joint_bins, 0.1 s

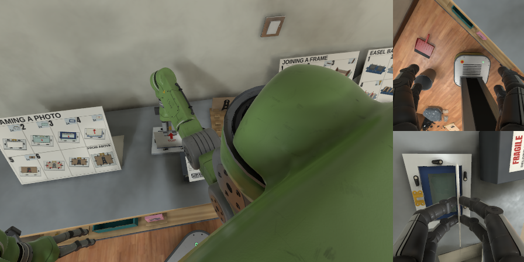R joints 22 3 60 36 130 142 -32, 492 -342 105, -15 15 -98, -70 68 21, 0, tips 18 -7 146, 18 7 146, -18 8 146, -18 -6 147. L joints -5 -59 92 85 107 163 -159, 346 176 206, 0 0 -100, 0 -100 0, 126, tips 18 74 147, 18 -74 147, -18 -74 147, -18 74 147. Torso joints 768. Base. Head -48 55. Camera 80 -55 804, 38 -43 -82, -75 -67 0

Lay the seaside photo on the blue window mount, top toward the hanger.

129 133 123 126 130 125 129 0 128 128 128 128 129 128 128 129 128 128 127 128 128 128 128 128 128 128 128 255 128 128 128 128 128 128 128 128 128 128 128 128 128 128 128 128 128 128
